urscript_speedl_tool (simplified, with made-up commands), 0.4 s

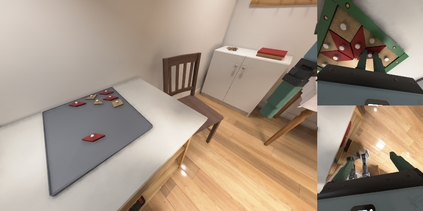R 279 146 151, 0 100 0, 100 0 -1, 110. L -721 385 107, 0 100 0, 29 0 96, 19. Base. Head 0 41. Camera 421, 0 66 75, 100 0 0

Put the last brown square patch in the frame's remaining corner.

right: speedl(in_tool([0.000, 0.000, 0.000, 0.00, 0.00, 0.00]), a=5)
right: rq_move(0)
left: speedl(in_tool([0.000, 0.000, -0.010, 0.00, 0.00, 0.00]), a=5)
left: rq_move(193)
set_base([0.000, 0.000, 0.000])
set_head([0.00, 0.00])
